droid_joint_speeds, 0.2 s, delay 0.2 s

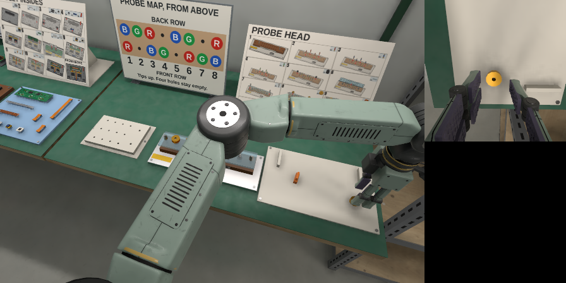R joints 2 100 89 79 81 93 8, 667 -397 60, 0 1 -100, 100 1 0, 40. Torso joints 585. Base. Camera 280 -122 621, 60 20 -77, 30 -95 -1

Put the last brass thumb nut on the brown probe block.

[0.00, 0.00, 0.00, 0.00, 0.00, 0.01, 0.05, 0.67, 0.000, 0.000, 0.000, 0.00]
